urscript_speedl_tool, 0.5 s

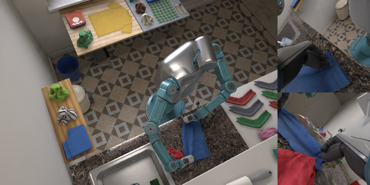R 433 1591 173, 48 87 14, 83 -50 25, 0, tips 17 39 124, 21 52 126, 4 45 124. L 442 1599 461, 29 95 9, 91 -30 27, 0, tips 15 -35 125, 21 -50 126, 4 -50 126. Base. Camera 2539, 3 92 40, 100 -3 0

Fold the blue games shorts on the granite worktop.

speedl(in_tool([-0.001, -0.017, 0.010, 0.00, 0.00, 0.00]), a=5) # right
rq_move(255) # right
set_thumb([0.000, 0.000, 0.000]) # right
set_index([0.000, 0.000, 0.000]) # right
set_middle([0.000, 0.000, 0.000]) # right
speedl(in_tool([0.001, -0.009, 0.007, -0.02, -0.01, 0.00]), a=5) # left
rq_move(255) # left
set_thumb([0.000, 0.000, 0.000]) # left
set_index([0.000, 0.000, 0.000]) # left
set_middle([0.000, 0.000, 0.000]) # left
set_base([0.000, 0.000, 0.000])
